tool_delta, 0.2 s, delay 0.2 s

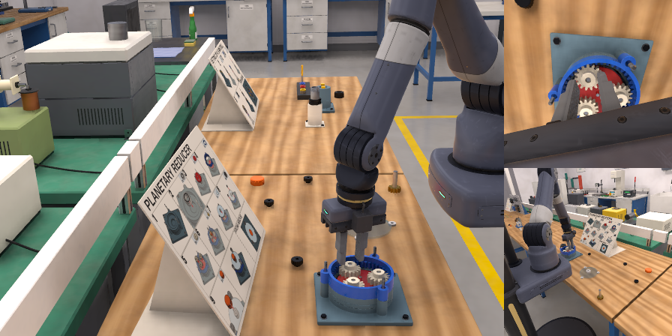R 171 574 1013, -2 100 8, 95 0 30, 28. Base. Camera 655, -1 36 93, 100 3 0

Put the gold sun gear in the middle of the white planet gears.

R547536465500498499500 B500500500
